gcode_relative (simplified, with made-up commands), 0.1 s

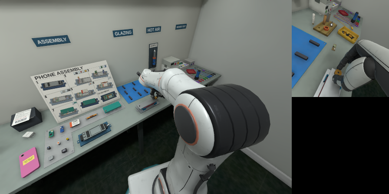R 590 -122 53, 19 7 -98, 32 -95 0, 7, tips 24 47 176, 24 86 178, 9 64 89, -14 61 79, -31 59 72. Camera 22 131 581, 73 -22 -65, -29 -96 0

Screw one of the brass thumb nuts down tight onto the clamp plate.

G91 G1 X0.4 Y-0.3 Z-0.9 A-0.1 B0.0 C-2.0 S0.0
M100 (index) -1.4 1.5 0.8
